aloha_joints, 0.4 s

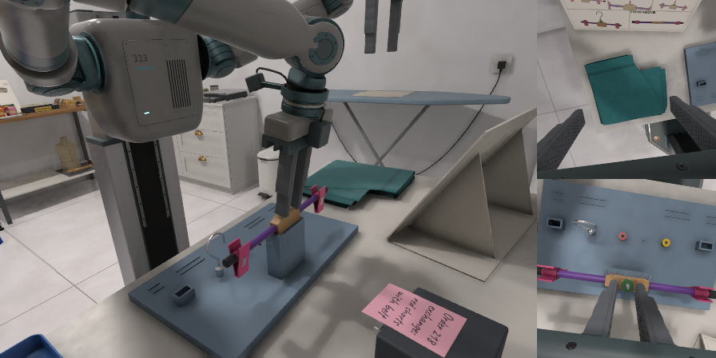R joints 109 19 -119 89 -61 74 55, 603 -92 150, -18 -1 -98, -7 100 0, 27. L joints 125 54 -101 96 -67 106 -137, 560 369 396, 0 0 -100, 0 -100 0, 128. Torso joints 633. Camera 918 -494 396, -62 70 -36, 76 65 -5
[2.189, 0.939, -1.761, 1.676, -1.176, 1.842, -2.386, 1.00, 1.906, 0.338, -2.082, 1.556, -1.065, 1.298, 0.954, 0.21, 0.633]

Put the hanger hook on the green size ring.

[2.190, 0.939, -1.761, 1.676, -1.175, 1.842, -2.385, 1.00, 1.950, 0.364, -2.055, 1.588, -1.077, 1.346, 0.849, 0.21, 0.633]
